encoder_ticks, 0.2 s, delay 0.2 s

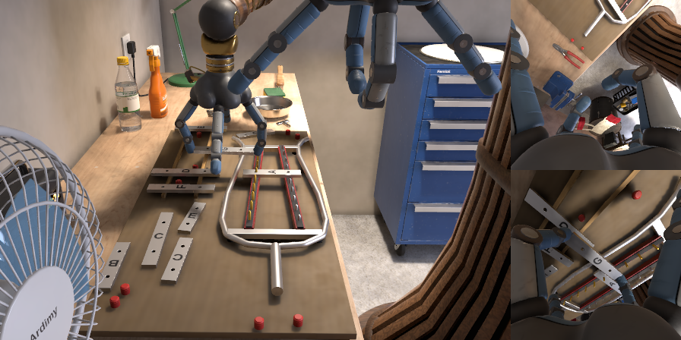R joints 29 68 -102 97 65 -82 -107, 623 -25 85, 1 0 -100, -100 0 -1, 131, tips 0 -71 178, 146 0 158, 0 80 180, -146 0 158. L joints -90 -66 102 140 83 -115 136, 416 414 338, 0 0 -100, 0 -100 0, 36, tips 0 28 163, 146 0 158, 0 -28 163, -146 0 157. Torso joints 525. Base. Camera 534 932 499, 1 -90 -44, -100 -1 0
2375,2816,890,3155,2790,1116,830,131,0,-71,178,146,0,158,0,80,180,-146,0,158,1023,1292,3207,3641,2991,737,3596,36,0,28,163,146,0,158,0,-28,163,-146,0,157,525,0,0,2048

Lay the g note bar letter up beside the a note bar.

2330,2789,880,3233,2757,1082,950,116,0,-53,176,147,0,157,0,56,179,-147,0,158,1022,1292,3206,3641,2990,738,3597,36,0,28,163,146,0,157,0,-29,163,-146,0,157,525,0,0,2048
